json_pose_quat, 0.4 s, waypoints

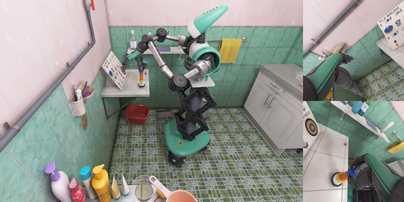R 496 -146 1005, 2 -1 -100, -39 -92 0, 29, tips 15 25 124, 24 69 125, 5 69 125, -10 43 56, -22 42 51. L 537 204 1195, 0 0 -100, -100 0 0, 96, tips 15 12 123, 21 -106 124, 4 -106 125, -13 -107 122, -28 -104 102. Base. Camera 435 1240 1660, -2 -81 -59, -100 2 1
{"right": {"position": [0.496, -0.146, 1.005], "rotation": [0.003, 0.980, -0.197, 0.008], "gripper": 0.029, "thumb": [0.015, 0.025, 0.124], "index": [0.024, 0.069, 0.125], "middle": [0.005, 0.069, 0.125], "ring": [-0.010, 0.043, 0.056], "little": [-0.022, 0.042, 0.051]}, "left": {"position": [0.537, 0.204, 1.195], "rotation": [0.001, 0.707, -0.707, -0.001], "gripper": 0.096, "thumb": [0.015, 0.012, 0.123], "index": [0.021, -0.106, 0.124], "middle": [0.004, -0.106, 0.125], "ring": [-0.013, -0.107, 0.122], "little": [-0.028, -0.104, 0.102]}, "base": [0.000, 0.000, 0.000]}

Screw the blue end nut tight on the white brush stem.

{"right": {"position": [0.496, -0.147, 1.001], "rotation": [0.003, 0.980, -0.198, 0.007], "gripper": 0.035, "thumb": [0.015, 0.022, 0.124], "index": [0.024, 0.072, 0.125], "middle": [0.005, 0.074, 0.125], "ring": [-0.011, 0.042, 0.056], "little": [-0.021, 0.041, 0.052]}, "left": {"position": [0.538, 0.203, 1.195]}}
